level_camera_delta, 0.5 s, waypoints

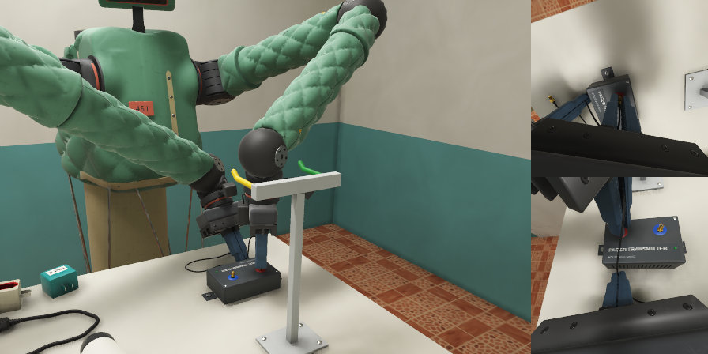R -38 400 794, 43 78 -45, -73 0 -69, 0. L -1 364 726, 0 100 0, 6 0 -100, 8. Camera 1220, 1 27 96, 100 -2 0

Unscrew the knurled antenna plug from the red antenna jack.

R500499500500500500499 L500498500499465500497
